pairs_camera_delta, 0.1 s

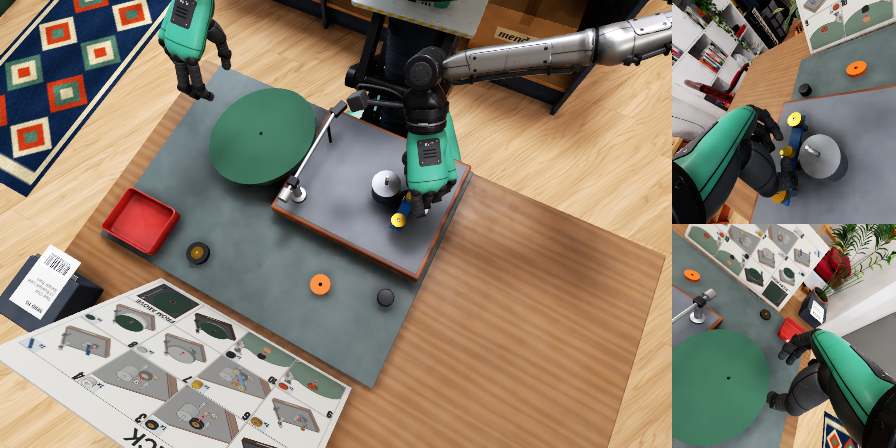R -206 -249 658, 6 30 95, -47 85 -24, 50, tips 15 14 124, 24 79 125, 6 79 125, -10 40 66, -22 39 60. L 136 -50 690, 6 37 93, -12 -92 37, 14, tips 17 -27 106, 17 -68 107, 6 -43 74, -10 -40 66, -21 -39 60. Base. Camera 1588, -6 -30 -95

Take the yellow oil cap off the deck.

R: position x=+0 y=+0 z=+0 grip=+1 thumb thumb_x=+0 thumb_y=+0 thumb_z=+0 index index_x=+0 index_y=+0 index_z=+0 middle middle_x=+0 middle_y=+0 middle_z=+0 ring ring_x=+0 ring_y=+0 ring_z=+0 little little_x=+0 little_y=+0 little_z=+0 | L: position x=+1 y=+4 z=+8 grip=-1 thumb thumb_x=+0 thumb_y=+0 thumb_z=+0 index index_x=+0 index_y=+0 index_z=+0 middle middle_x=+0 middle_y=+0 middle_z=+0 ring ring_x=+0 ring_y=+0 ring_z=-1 little little_x=+0 little_y=+1 little_z=-1 | base forward=+0 left=+0 turn_left=+0.0
